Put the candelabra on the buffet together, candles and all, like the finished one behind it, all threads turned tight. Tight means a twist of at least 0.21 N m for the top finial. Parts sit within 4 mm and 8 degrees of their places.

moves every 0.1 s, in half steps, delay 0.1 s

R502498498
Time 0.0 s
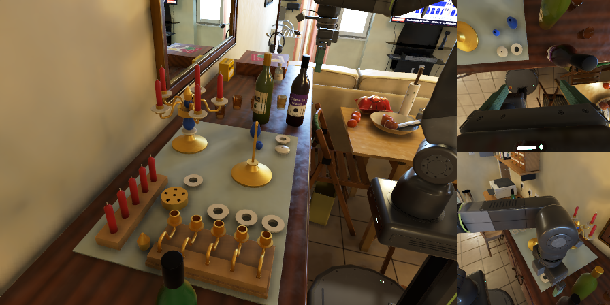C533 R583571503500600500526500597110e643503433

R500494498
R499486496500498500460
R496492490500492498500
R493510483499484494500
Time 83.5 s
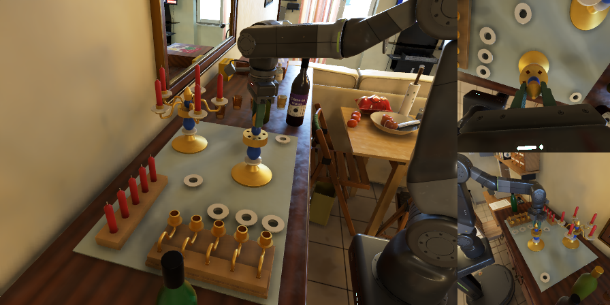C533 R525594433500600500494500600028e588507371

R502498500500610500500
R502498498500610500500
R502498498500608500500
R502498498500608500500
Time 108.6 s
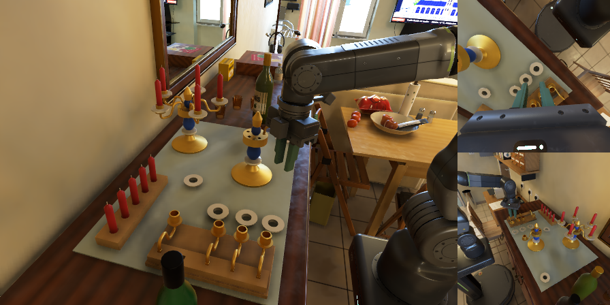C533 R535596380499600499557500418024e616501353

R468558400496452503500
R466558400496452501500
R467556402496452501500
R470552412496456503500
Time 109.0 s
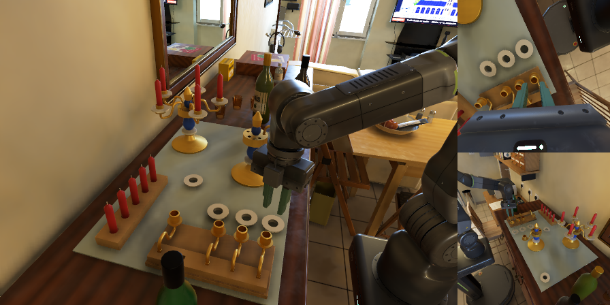C533 R529607361499600498580500440024e607502351

R477544425496464503500
R482532444498474500500
R488522464498482500500
R492512479498488502500
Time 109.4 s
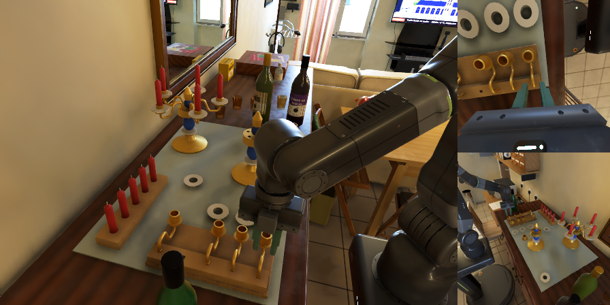C533 R522618341499600496595499468024e596503347

R496504490
R500502498
hold
hold
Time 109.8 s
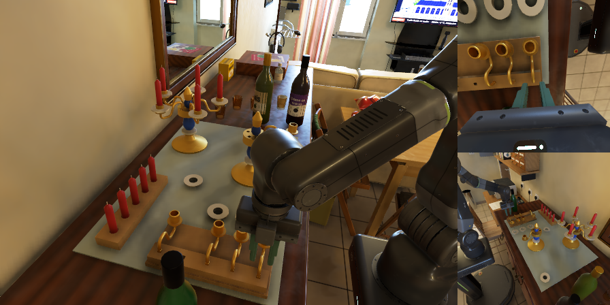C533 R521620338499600496596500473024e594504346

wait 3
R500500502
R501500504
hold
hold
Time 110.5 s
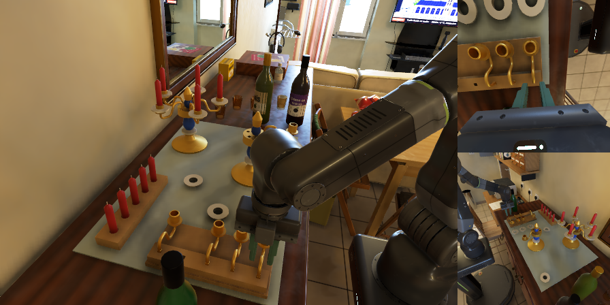C533 R521620339499600496596500473024e594504346

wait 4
R502508500500498500500
R502516500
R502528502
R500536502
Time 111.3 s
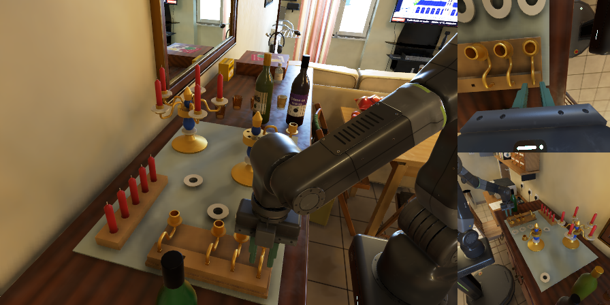C533 R521622339499600496597500474024e593504346

R500534502
R502524500
R502514500
hold
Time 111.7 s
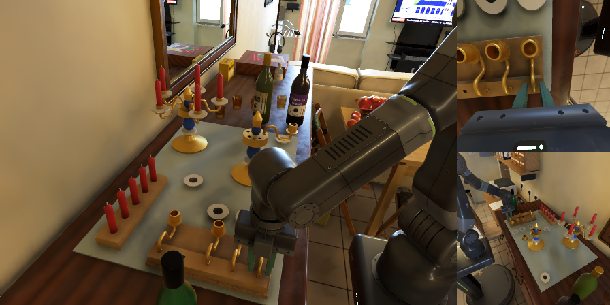C533 R521629339499600496597500474024e588505344

R500502502
R502500502500500500476
hold
hold
hold
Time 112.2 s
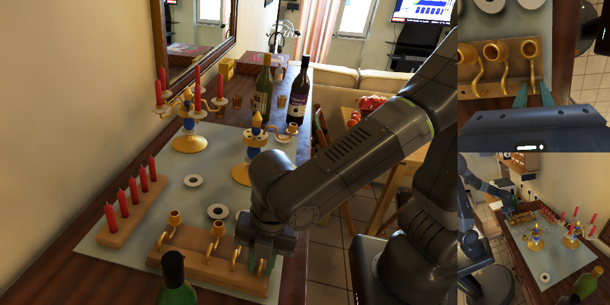C533 R521630339499600496597500474021e587505344

hold
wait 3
R500486500
R500472502
R503454504
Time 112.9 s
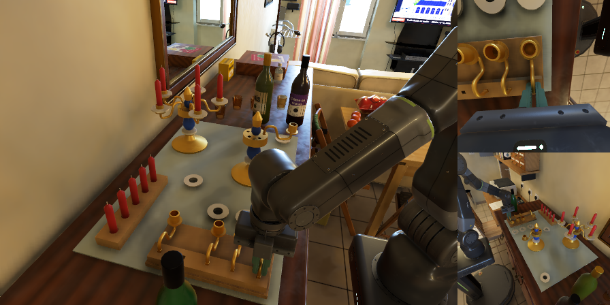C533 R521630339499600496597500474007e588505344

R502442512
R502442532
R503446552
R503440575
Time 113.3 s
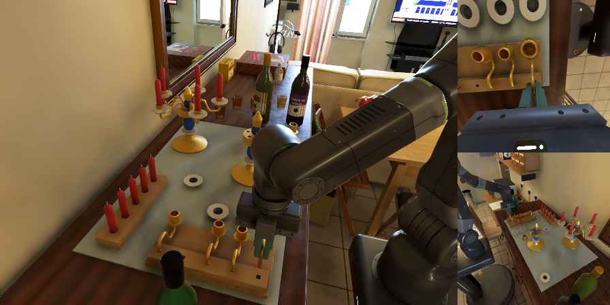C533 R521618342499600495597500474007e596503347

R506434590502500498500
R505430599
R505428601504500499500
R505428601
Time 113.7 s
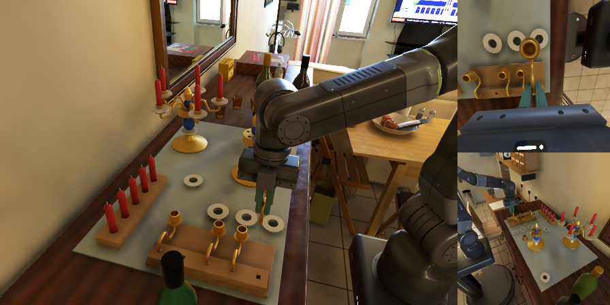C533 R522604360499600495597499474007e604502352

R505426601
R505428601
R505428601504500499500
R503428601
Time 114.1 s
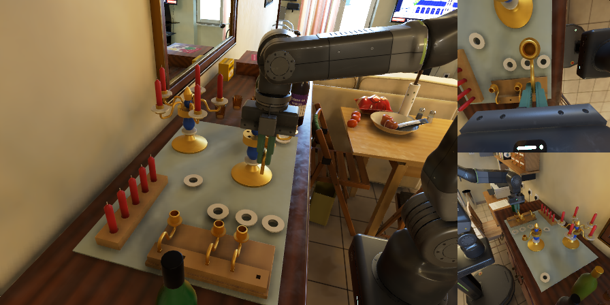C533 R523588382499600496597500474007e607502354

R503428599
R503428599
R505430601504500497500
R506436605
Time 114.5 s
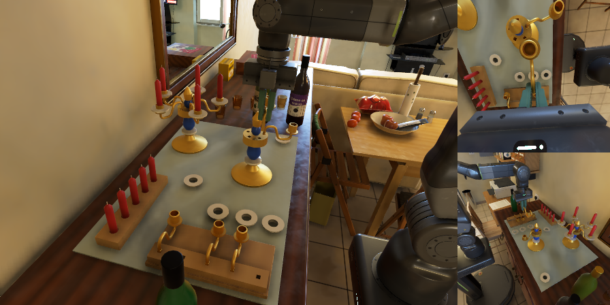C533 R524572404499600497597500474007e603502357

R504444605
R504462605
R505482599504498499500
R506504578
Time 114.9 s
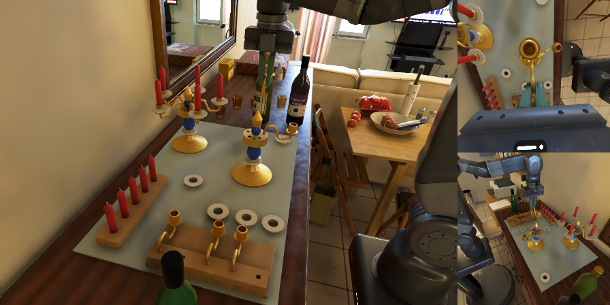C533 R526561427500600498597499474007e594504366

R505526554
R503554530
R502576512
R500588502
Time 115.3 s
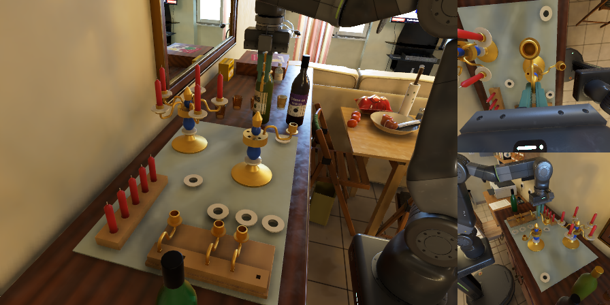C533 R526566441501600499597499475007e589507373

R502586498
R502568498
R502546498
R502526498
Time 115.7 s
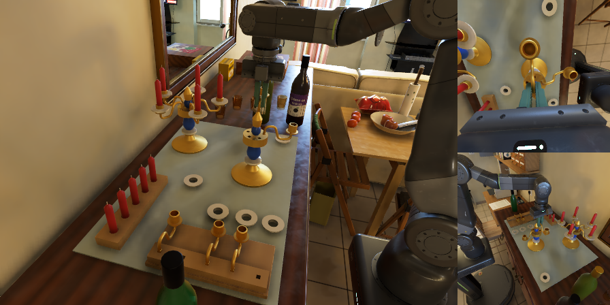C533 R526584441501600500597499475007e587507374

R502512498
hold
hold
R502498498
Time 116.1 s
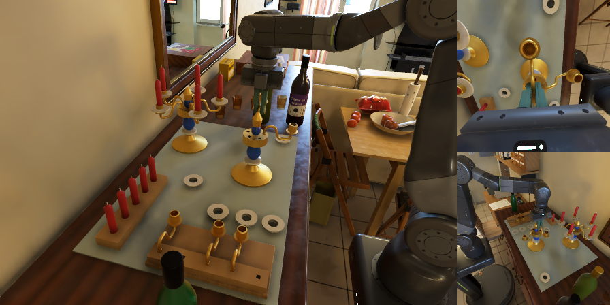C533 R526589441501600500597499475007e587508375

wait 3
R503498495
hold
R503496495
hold
R502498498
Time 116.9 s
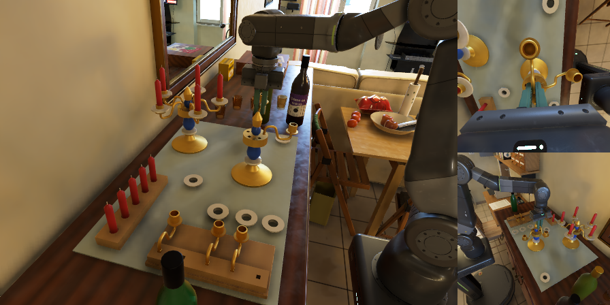C533 R527588441501600500597499475007e587507374

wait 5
R502500498
R502504498
R502508498500502500500
R502508498
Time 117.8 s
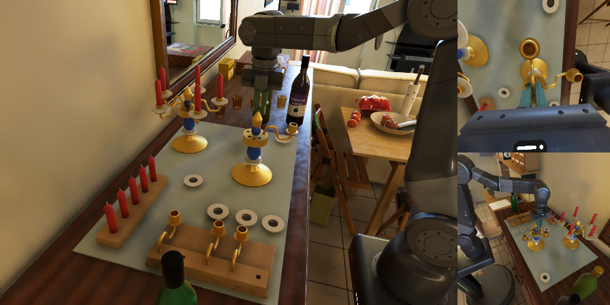C533 R527589441501600500597499475007e587508374

R502508500
R502508500
R502508498
R504508497
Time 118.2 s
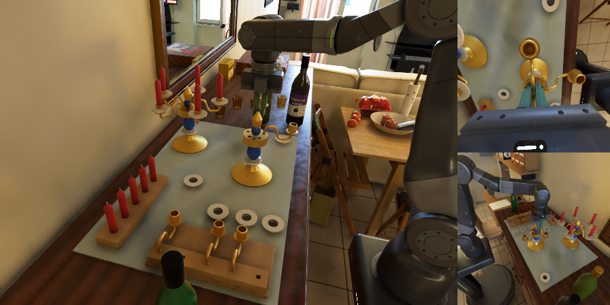C533 R527592441501600500597499474007e586508375

R504508497
R502508500500502502500
R502508498
R502508498
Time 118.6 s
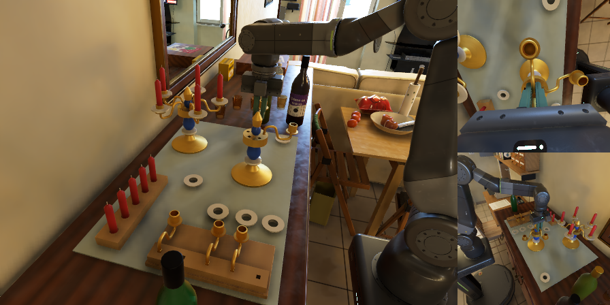C533 R527594441500600499596500473007e586508375

R502508498
R502508498
R502508498
R502508498
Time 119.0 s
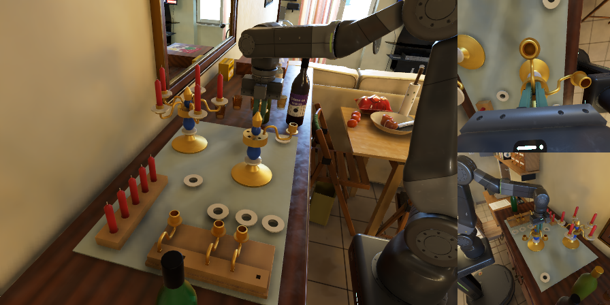C533 R527596441500600500596500473007e586508375

R502508498
R502508498
R502510498
R502510498
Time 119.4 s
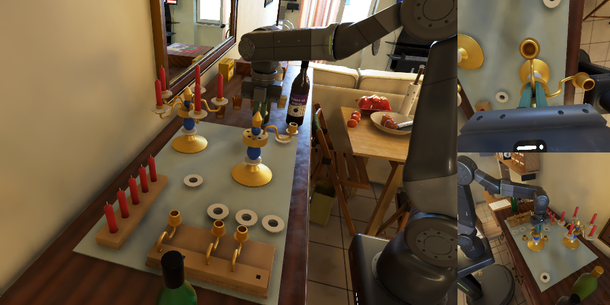C533 R527598441500600500596500473007e585508376

R502508498
R502506498
hold
R502500498
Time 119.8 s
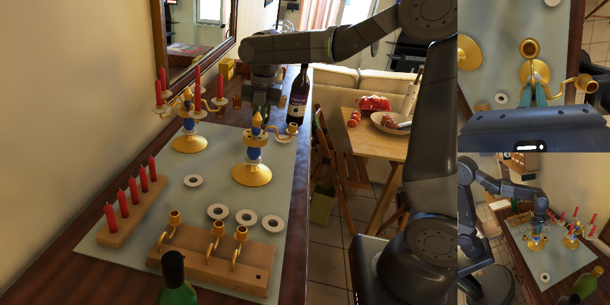C533 R527600441500600500596500473007e585509376

hold
hold
hold
R502498498500500500510
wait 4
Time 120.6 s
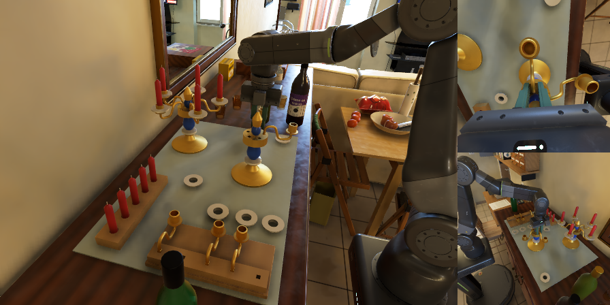C533 R527600441500600499596500473017e585509376

hold
R502492500
R502480500
R502460498
R501436496
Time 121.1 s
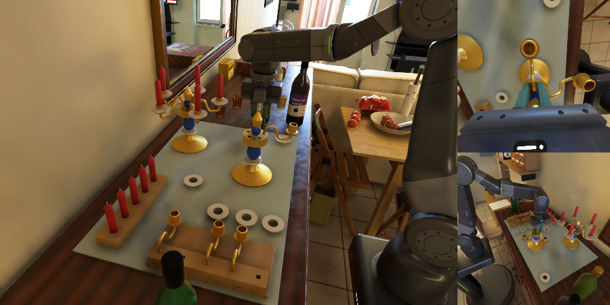C533 R527597441500600499596500473017e585508376

R498422490
R491420481
R482434469500500500507
R474456456
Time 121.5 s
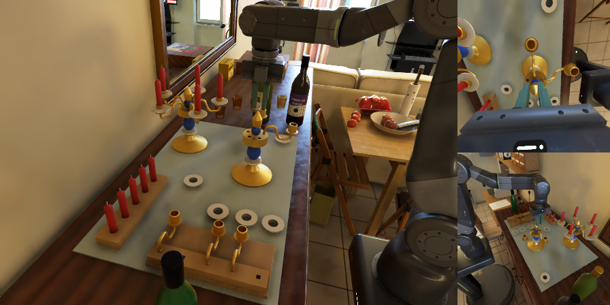C533 R525581438500600500596500473017e588507373

R463482441
R452508425
R446530414498500500500
R444544410
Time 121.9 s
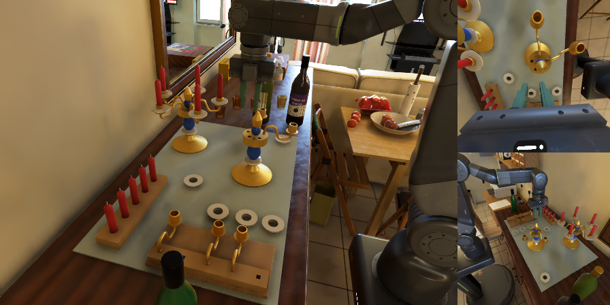C533 R516580425500600500596500473024e588506368

R444550410
R443550408498500500500
R443548408
R443550408498500502500
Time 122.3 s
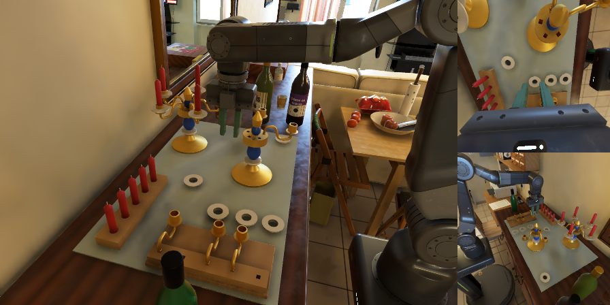C533 R504589408500600499596499473024e582507364

R441550409496500503500
R443548408
R444548410
R444548410
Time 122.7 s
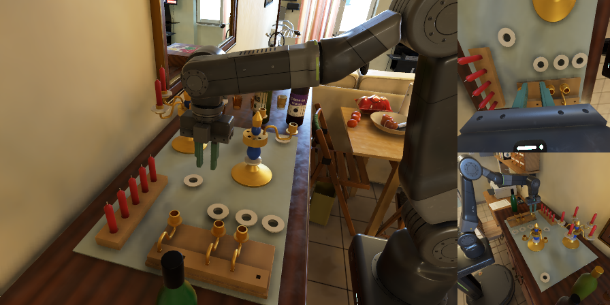C533 R490602385500600497596499473024e573510359

R444550410498498500500
R444550410
R447546416496500503500
R452538425
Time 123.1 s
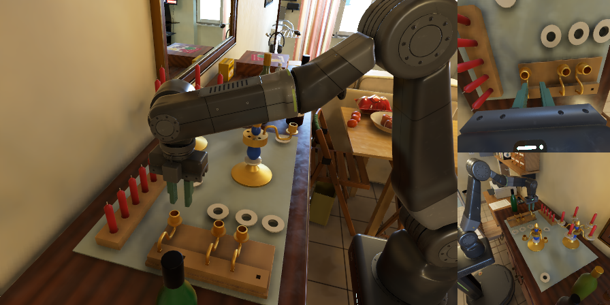C533 R476613366500600497597499474024e561516353

R463530441
R477522459
R486512476
R494506487
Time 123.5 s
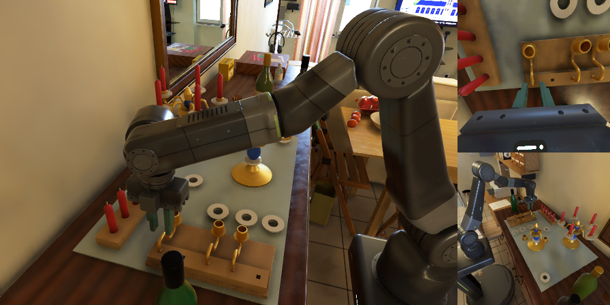C533 R469619354499600496596500474024e554521348

R497502494
hold
R502498502
hold
hold
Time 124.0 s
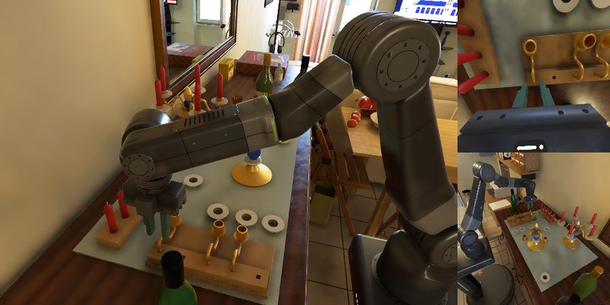C533 R468620353499600496596500474024e552522347

hold
hold
R503498504
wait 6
R504506501
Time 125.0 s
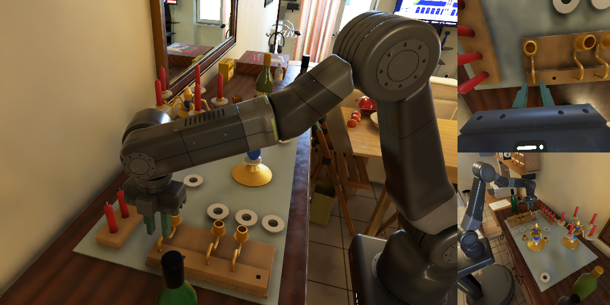C533 R468620353499600496596500474024e552522347

R504516501
R502530502
R502536500
R502532500
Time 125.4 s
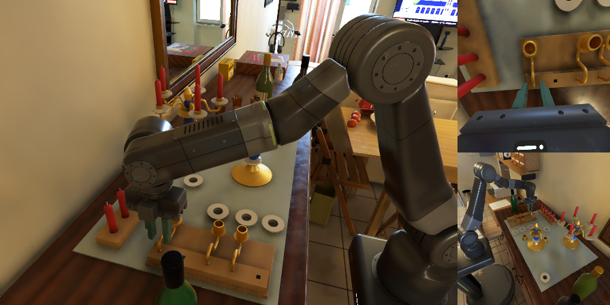C533 R468625353499600496596500474024e551523347

R502524500
R502514502
R502506502
hold
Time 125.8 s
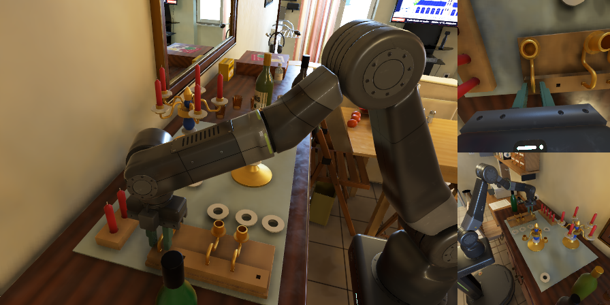C533 R468630353499600496596500474024e549525347

hold
R502498500500500500476
hold
hold
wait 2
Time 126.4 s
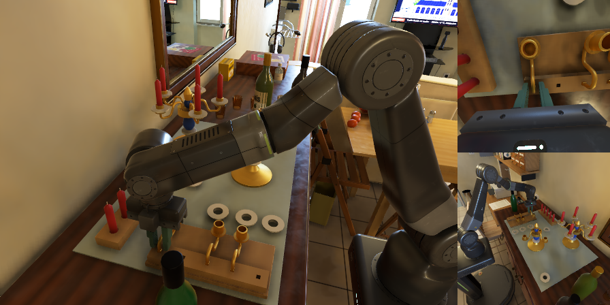C533 R468630353499600496596500474009e549525347

hold
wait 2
R504486501
R504470501
R505454503500498500500
